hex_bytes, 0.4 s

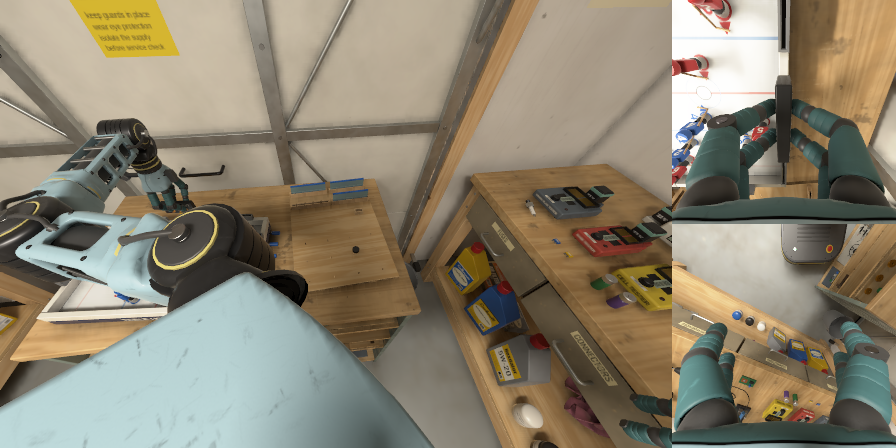R 367 314 -57, 0 100 0, -60 0 80, 112, tips 19 -66 131, 19 66 131, -19 66 131, -19 -66 131. L -472 476 474, -1 100 0, -4 0 100, 7, tips 19 11 129, 19 -12 130, -19 -12 130, -19 11 130. Base. Head 53 50. Camera 603, 0 77 64, 100 0 0

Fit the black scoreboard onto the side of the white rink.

8018047FF8008008000008008008008008008008008008008008008008008067E4800800800DB180095A8A98006119278005FC93E800A02931800800800800800
